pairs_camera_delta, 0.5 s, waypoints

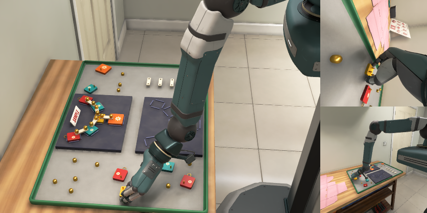R -88 230 1144, -57 46 68, -34 62 -71, 22, tips 14 21 124, 15 73 125, 6 43 74. Base. Camera 945, -1 -75 -66

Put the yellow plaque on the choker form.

position x=+0 y=+1 z=+2 rotation rx=+0.0 ry=+0.4 rz=-0.1 grip=-18 thumb thumb_x=+1 thumb_y=+5 thumb_z=-1 index index_x=+1 index_y=-6 index_z=-1 middle middle_x=+0 middle_y=+0 middle_z=-1 | base forward=+0 left=+0 turn_left=+0.0
